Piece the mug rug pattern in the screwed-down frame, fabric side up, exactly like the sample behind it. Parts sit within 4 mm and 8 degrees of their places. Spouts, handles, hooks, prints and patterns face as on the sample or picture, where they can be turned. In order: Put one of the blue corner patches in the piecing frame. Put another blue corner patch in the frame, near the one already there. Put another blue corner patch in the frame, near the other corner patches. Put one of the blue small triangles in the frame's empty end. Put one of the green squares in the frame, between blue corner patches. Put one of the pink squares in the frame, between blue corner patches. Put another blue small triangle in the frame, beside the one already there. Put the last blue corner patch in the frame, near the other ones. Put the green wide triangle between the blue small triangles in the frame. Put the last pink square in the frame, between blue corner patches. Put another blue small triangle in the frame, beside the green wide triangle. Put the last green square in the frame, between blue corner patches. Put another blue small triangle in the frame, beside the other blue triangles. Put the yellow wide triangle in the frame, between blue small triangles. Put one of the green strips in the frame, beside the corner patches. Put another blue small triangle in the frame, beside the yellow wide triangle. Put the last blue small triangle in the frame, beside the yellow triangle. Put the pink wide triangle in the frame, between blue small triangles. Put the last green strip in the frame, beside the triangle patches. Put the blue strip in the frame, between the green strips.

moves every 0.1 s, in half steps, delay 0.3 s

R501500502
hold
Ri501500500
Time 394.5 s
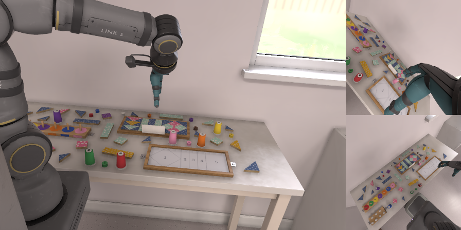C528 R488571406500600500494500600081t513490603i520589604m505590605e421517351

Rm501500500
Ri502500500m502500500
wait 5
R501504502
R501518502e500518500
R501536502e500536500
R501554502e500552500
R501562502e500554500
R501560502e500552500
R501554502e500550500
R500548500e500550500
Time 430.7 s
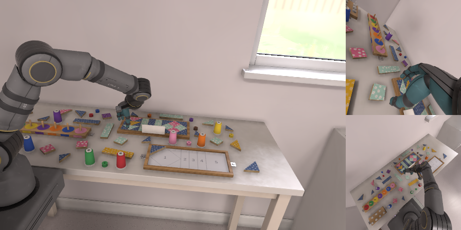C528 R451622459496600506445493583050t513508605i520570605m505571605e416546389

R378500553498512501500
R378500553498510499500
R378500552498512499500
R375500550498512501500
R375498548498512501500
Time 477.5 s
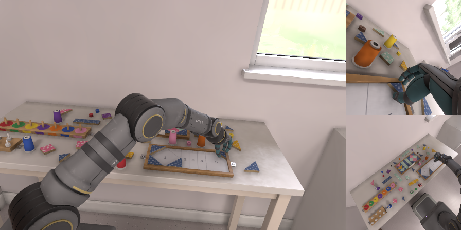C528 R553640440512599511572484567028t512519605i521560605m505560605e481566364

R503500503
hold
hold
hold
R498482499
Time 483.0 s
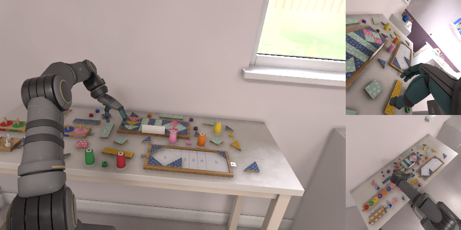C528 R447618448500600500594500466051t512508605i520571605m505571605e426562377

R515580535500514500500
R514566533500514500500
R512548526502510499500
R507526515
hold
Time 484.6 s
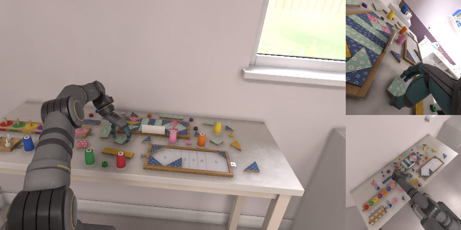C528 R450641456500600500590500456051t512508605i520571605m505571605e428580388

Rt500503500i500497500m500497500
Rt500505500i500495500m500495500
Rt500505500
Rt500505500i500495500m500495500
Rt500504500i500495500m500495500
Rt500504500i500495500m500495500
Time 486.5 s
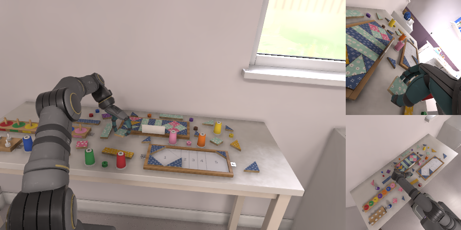C528 R452631455501600499594499466039t512513604i520564605m505565605e428572384

R523500485501454498500
R524498484501454498500
R524498484501454498500
R525498486501454498500
R525500486501454498500
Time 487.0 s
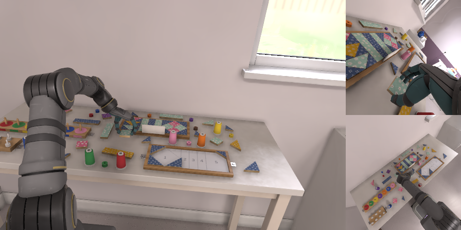C528 R456630452503600499600497498039t513513604i520564605m505564605e429559375

R525500486501454498500
R525498486501454498500
R524498484501454498500
R524498484501452498500
R524500484501452498500
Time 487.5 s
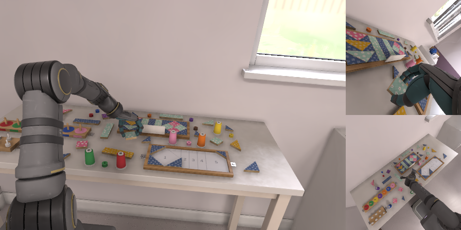C528 R462630449505600502593495536039t513513604i520564605m505564605e432550366

R525500486501454498500
R523500487502454499500t499503500m500499500
R525500486502454499500
R525498486502454499500
R525500486502454499500
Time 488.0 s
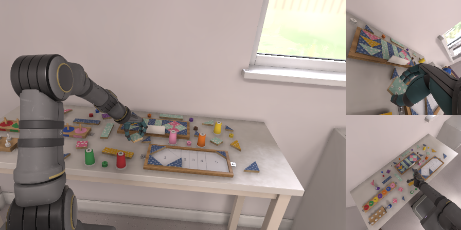C528 R467630446505600504576493564039t513513604i520564605m505564605e437544358

R524500484502454499500
R525500486502454499500
R523500487502458499500
R522500489502460499500
R521502487502462499500
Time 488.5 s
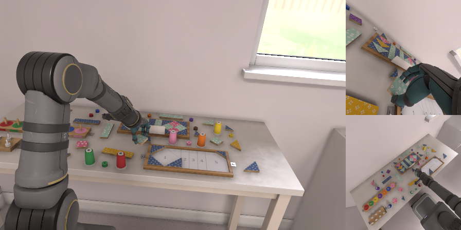C528 R472630443504600507549492587039t512513605i520564605m505564605e444542352

R523500487502458499500e593516463
R523498487502456499500
R526496488504452501500
R526496488504452501500
R528496487504452501500
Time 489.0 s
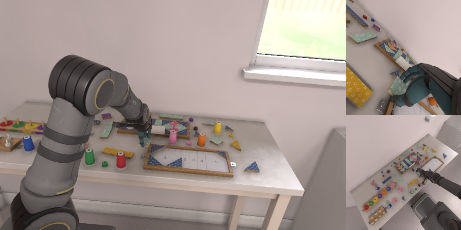C528 R477631440502600510517490598039t512513605i520564605m505564605e461543346

R527498486504452501500
R527500486502452501500
R527500486502454501500
R525500486502454501500
R523504487502454501500
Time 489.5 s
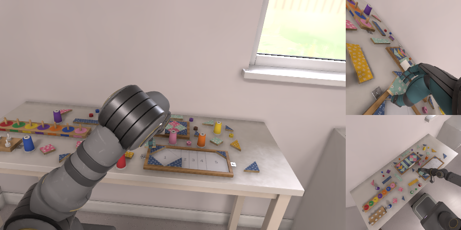C528 R482630437498599512481488597039t512513605i520564605m505564605e483553336

R524512489502452501500
R522524489502456501500
R518530490501466502500
R511528495500478500500t501504500
R505518496
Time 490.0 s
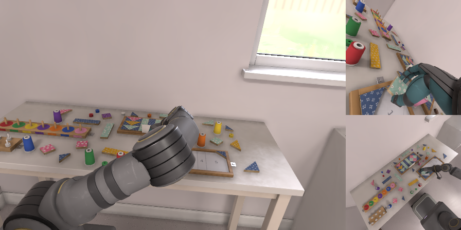C528 R488631434492599513448485584039t512513605i520564605m505564605e496568333

hold
R500502500500498500500
hold
hold
hold
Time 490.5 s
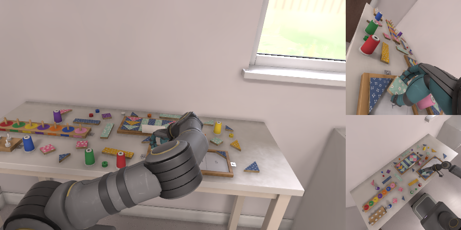C528 R490636432490599512434484574039t512513605i520564605m505565605e500575334

hold
hold
R498500501
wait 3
R500502500499500498500
R500506500501500496500
R500512500
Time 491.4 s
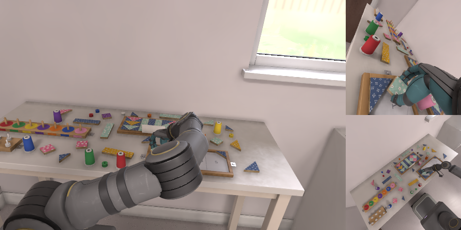C528 R490636432490599512434484573039t512513605i520564605m505565605e500576335

R500516500
R500516500
R498512501
R499508502
Rt500503500i500499500
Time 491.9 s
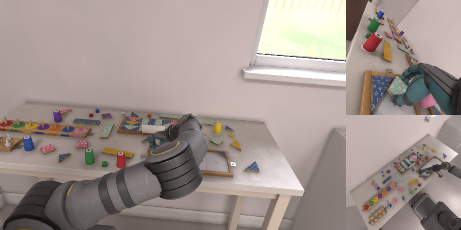C528 R490638432492599512434485573039t512513605i520564605m505565605e500576335

Rt500501500m500499500
Rt500499500i500501500m500501500
Rt500499500m500502500
Rt500498500i500502500m500503500
Rt500497500i500503500m500503500
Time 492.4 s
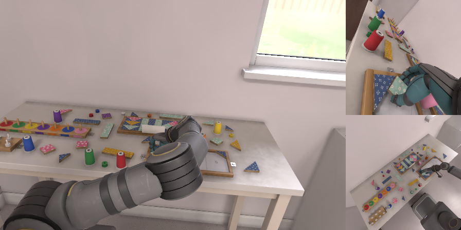C528 R490640432492599512434485573040t512512605i520564605m505565605e501576335

Ri500504500m500503500
hold
hold
R504500507499500502500
R506500513
R504500513
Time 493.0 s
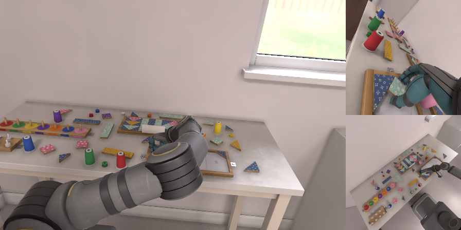C528 R490640432492599512434485573047t512509605i520569605m505569605e501576335

R498500509
hold
hold
hold
R502484499
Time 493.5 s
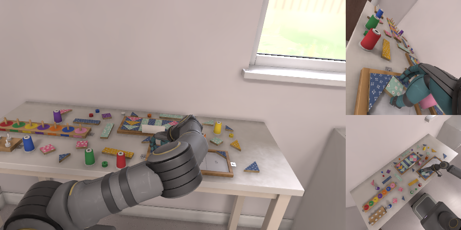C528 R490640434490599512434485573048t512509605i520569605m505569605e501577337

R499468498t501499500i500502500m500502500
R489446499498504501500
R470434503498506499500t500499500
R442426509498510499500
R419428514497514497500
R405450516495518497500
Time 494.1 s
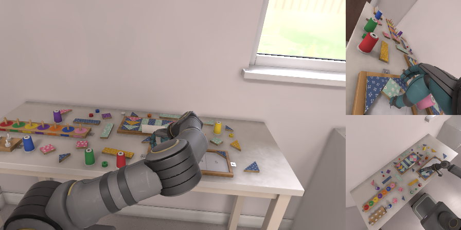C528 R490635434490599512434485574049t513508605i520571605m505570605e500575336

R400474516495518497500
R400494516495518497500
R401498517495518497500
R401500517495518497500
R400500516495518497500
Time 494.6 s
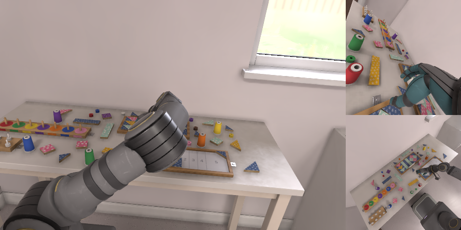C528 R474622436494599509442489581050t513508605i520571605m505571605e491561336

R400500516498520499500
R400500516496520499500
R401500517496518499500
R403502517495518497500
R403510517495518497500
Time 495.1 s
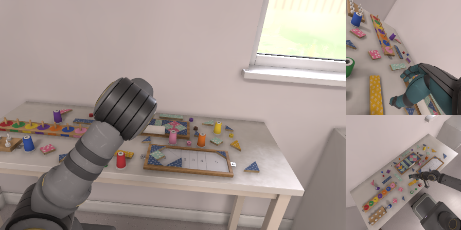C528 R452622440497600506454493589050t513508605i520571605m505571605e476549342

R402520515495518497500
R401542517496518499500
R405560516496518499500
R418562512496516499500
R442548507
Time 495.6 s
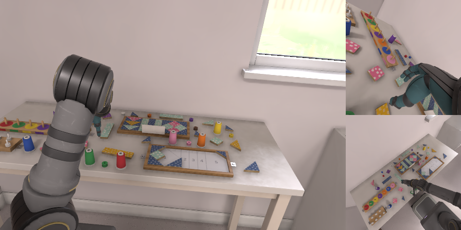C528 R430624443499600503468497595050t513508605i520571605m505571605e457543350

R468526504499506498500
hold
hold
hold
hold
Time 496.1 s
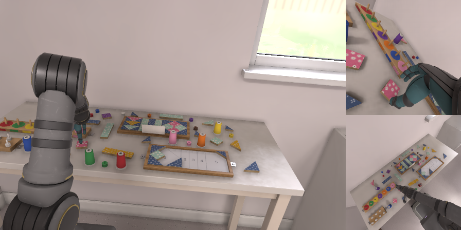C528 R414635445500600500477500597050t513508605i520571605m505571605e444545359

R502512499
R502526499
R502534499
R502532499
R502524499
R502516499
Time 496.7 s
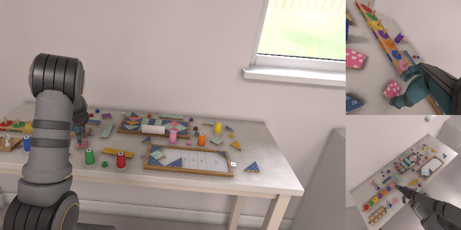C528 R414637445501600500478500598050t513508605i520571605m505571605e442545360

hold
R502504499
hold
Rt500502500i500497500m500497500
Rt500504500i500495500m500495500
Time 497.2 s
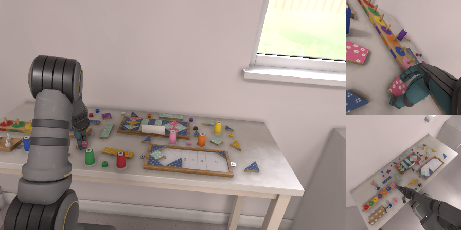C528 R414642445501600500478500598050t513508605i520571605m505571605e441546362

Ri500495500
Rt500504500i500495500m500495500
Rt500504500i500495500m500495500
Rt500504500i500495500m500495500
Rt500500499i500500501m501500500
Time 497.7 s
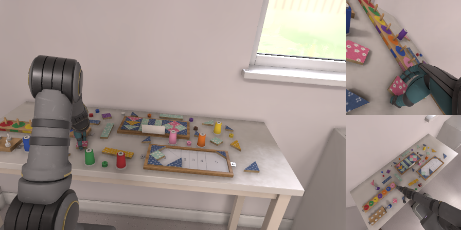C528 R414642445501600500478500598045t513510605i520568605m505568605e441546362

Rt500503499i500501500m500500499
hold
Rt500504500i500498499m500498500
Rm500498500
hold
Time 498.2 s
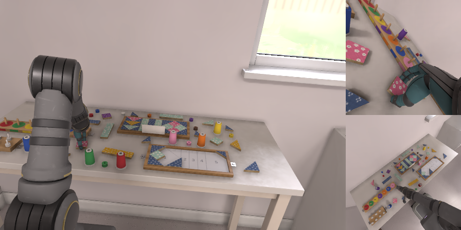C528 R414642445501600500478500598040t513512604i520564606m506564605e441546362

hold
R502474501
R508446500499502502500
R528416496498510501500
R551406489496518501500
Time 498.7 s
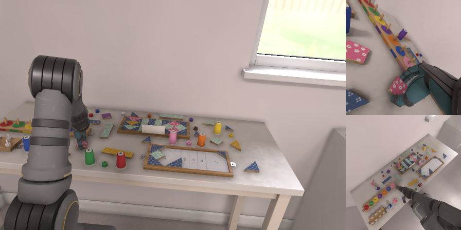C528 R414642445501600500478500598039t513512605i520564605m506564605e441546362

R576414483496528499500
R594436478494534500500
R601464476494536500500
R606484476494538500500
R606496476494538500500
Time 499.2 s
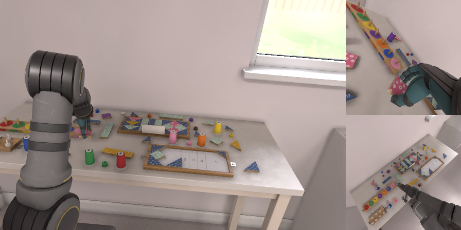C528 R419629444500600499485501599039t513512605i520564605m506564605e445542352

R606500476494538500500
R606500476494538500500
R606500476494538500500
R606500476494538500500
R606500476494538500500
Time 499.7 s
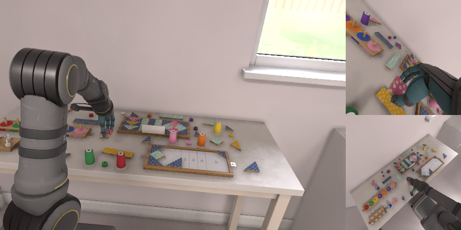C528 R444622438499600494515506599039t513512605i520564605m506564605e445539344

R606500476494538502500
R606502476492538502500
R606512476494538502500
R606528476494538502500e535510519
R606552476495538504500e542516529
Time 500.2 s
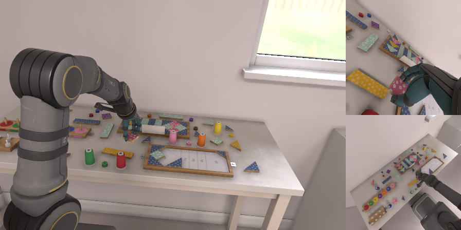C528 R467622433496599490543511590039t513512605i520564605m506564605e447539343

R602568478495538504500
R582564481497530503500
R561548486498522501500
R533524492
hold
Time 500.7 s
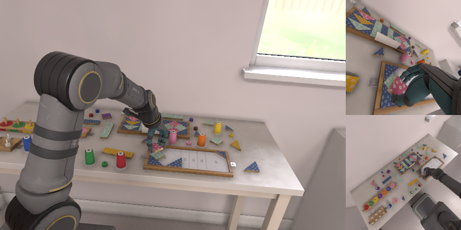C528 R490630427489599488567516573039t513512605i520564605m506564605e454542348

R504502499
R500500500
hold
Rt501503500
R501502502498502499500
R501506502497502497500
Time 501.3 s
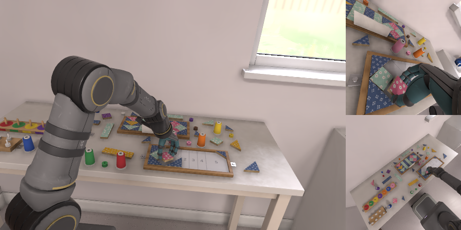C528 R498636425488599488573517566039t513512605i520564605m506564605e458544352

R501512502
R500516500
R500516500
R500512500
hold
R500504500i500499500
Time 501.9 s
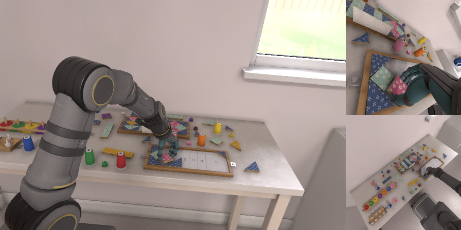C528 R498638425489599487574517565039t513512605i520564605m506564605e458544353

Rt500501500m500499500
Rt500499500i500501500m500501500
Rt500498500m500502500
Rt500498500i500502500m500503500
Rt500497500i500503500m500503500
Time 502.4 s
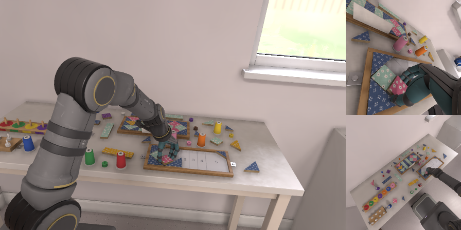C528 R498640425489599487574517565039t513512605i520564605m506564605e458545354

Rt500498500i500504500m500503500
hold
hold
R501498496503500503500m500501500
R502498491
R499498490503498503500
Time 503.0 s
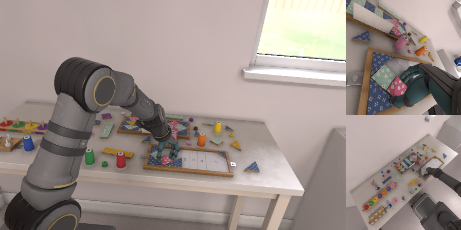C528 R498640425489599487574517565047t513509605i520568605m506568605e458545354

R496500493
hold
R496500499
hold
hold
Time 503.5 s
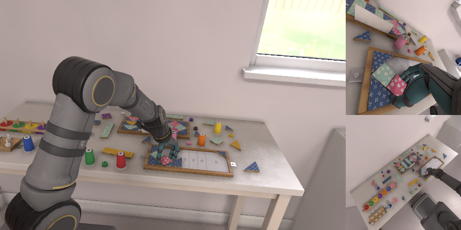C528 R497640424488599489573517566048t513509605i520569605m506569605e458544352

R500500500
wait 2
R502484501
R503470503
R503464503
R502472501
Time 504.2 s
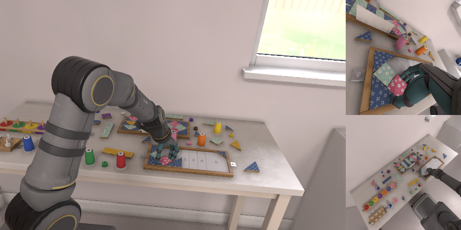C528 R497640424488599489573517566048t513509605i520569605m506569605e458544352

R502482501
hold
hold
hold
hold
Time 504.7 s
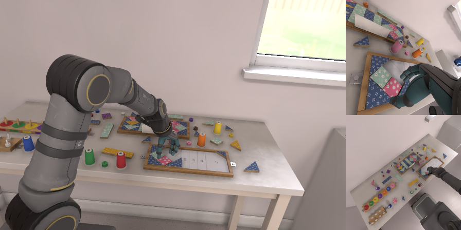C528 R497634424488599489573517566048t513509605i520569605m506569605e457543350

B501496500
B503489500
B505480500
B507471499
B509463499
B512456499
B514449500
